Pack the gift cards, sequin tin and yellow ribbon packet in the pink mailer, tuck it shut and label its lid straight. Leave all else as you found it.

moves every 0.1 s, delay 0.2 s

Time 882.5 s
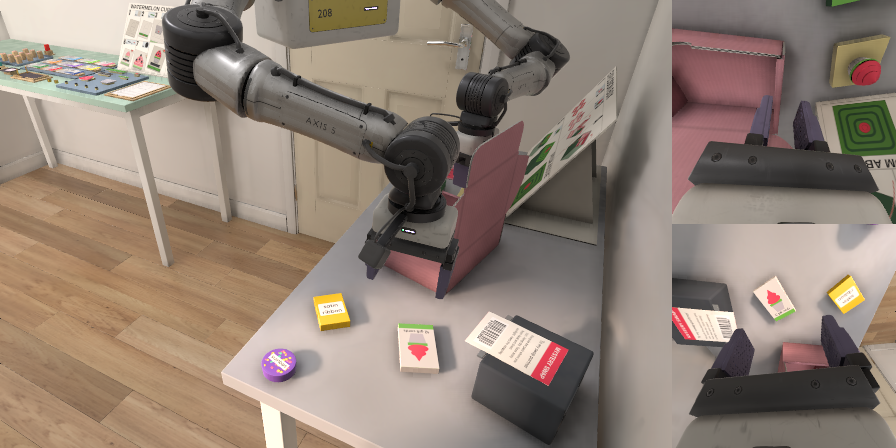C533 R529603369500600501407499537084e459536408 L572610459500600497576502565029e621565525

R513546505499483500500 L514482507497519500500
R508540503500488500500 L514483507496519500500
R504531501500492500500 L513483507496519500500e515482513
R501518500 L513483507497519500500
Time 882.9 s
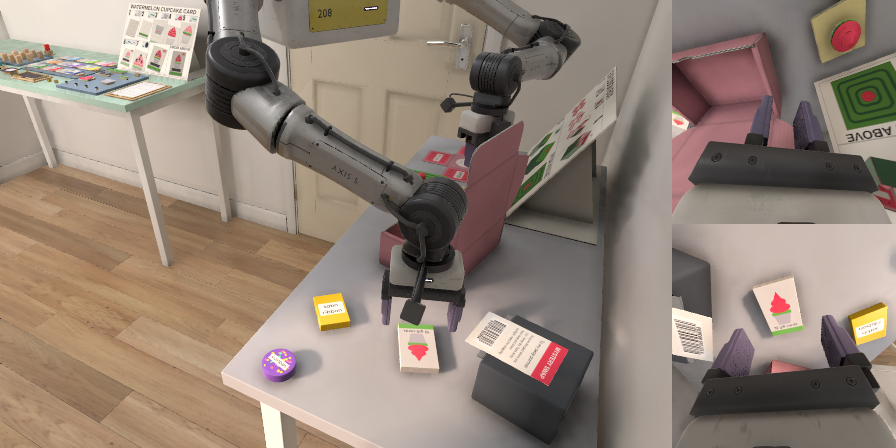C533 R534624371500600500401500511084e470547412 L577602462498600493591504541029e628559529

R501505500 L514483506497519499500
L513483506496519500500
L514483507496519500500
L514483507497519500500
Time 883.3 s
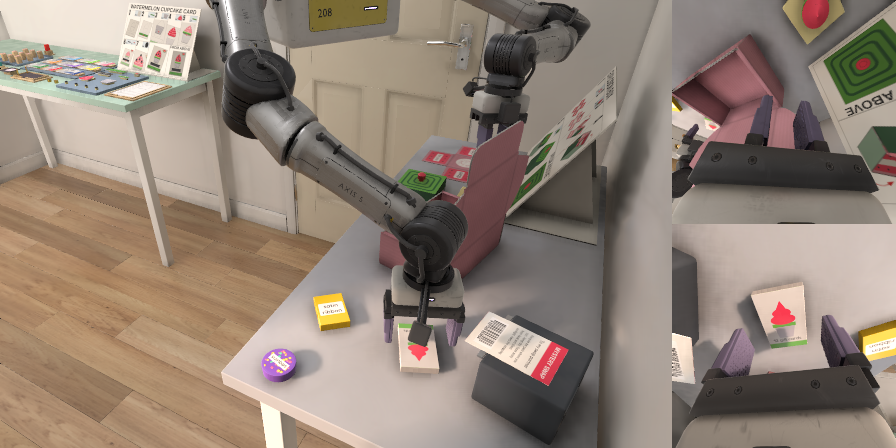C533 R535630371500600500400500506084e474552415 L583595465496599488599505513029e634552535

L514482507497519500500
L513482507497519500500
L513483507496519500500
L513483507496519500500
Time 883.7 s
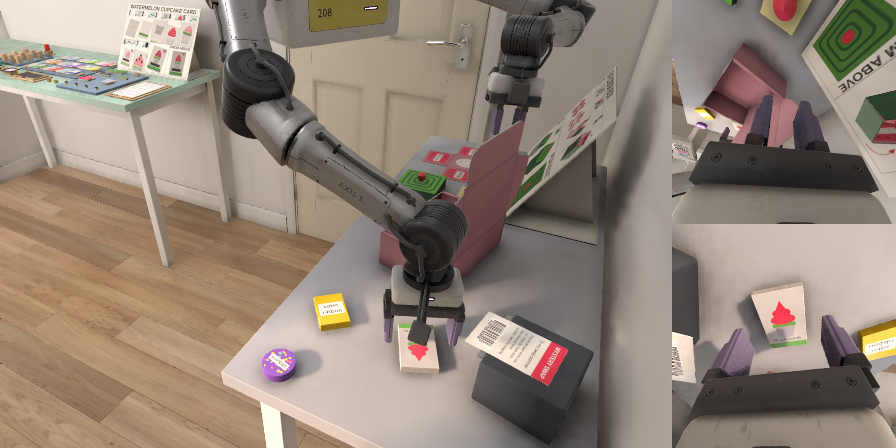C533 R535630371500600500400500507084e474552415 L589587468492598484599505484029e639546542

L513483507497519500500
L514483507497519500500
L514483507496519500500
L514483508496519499500
